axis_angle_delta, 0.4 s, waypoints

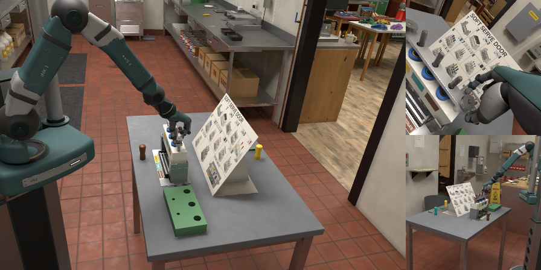R 241 501 1053, 0 0 -100, 37 93 0, 16, tips 3 23 125, 29 65 125, 6 44 70. Base. Camera 1001 -363 1714, -53 70 -49, 77 63 7

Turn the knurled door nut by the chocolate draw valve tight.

position: 0.0 0.0 0.1; rotation: 0.71 0.38 -0.59 0.7; gripper: 0.0; thumb: 0.6 1.8 -0.2; index: -0.4 -1.7 -0.4; middle: 0.0 0.0 -0.1
base: 0.0 0.0 0.0
